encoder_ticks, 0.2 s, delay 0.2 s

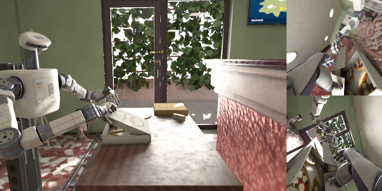R joints 51 32 -51 95 118 -50 -84, 534 31 966, 27 68 -68, -34 73 59, 67, tips 15 6 124, 21 88 125, 4 88 125, -12 88 122, -28 91 109. L joints -9 60 6 127 108 -34 -69, 471 215 967, 63 -39 -67, -16 78 -60, 68, tips 15 -5 125, 21 -88 126, 4 -88 125, -13 -88 121, -27 -89 109. Torso joints 642. Base. Camera 1012 -927 1282, -28 94 -18, 96 29 -1
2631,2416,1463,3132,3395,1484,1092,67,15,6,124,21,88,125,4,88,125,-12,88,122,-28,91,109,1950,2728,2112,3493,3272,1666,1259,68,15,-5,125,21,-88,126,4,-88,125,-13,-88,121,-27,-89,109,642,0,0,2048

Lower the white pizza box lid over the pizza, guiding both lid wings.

2631,2423,1478,3117,3413,1456,1075,61,17,12,125,21,88,125,4,88,125,-12,88,121,-28,91,109,1917,2711,2159,3486,3302,1639,1227,57,15,-4,125,21,-80,126,4,-74,126,-13,-74,122,-27,-77,109,642,0,0,2048
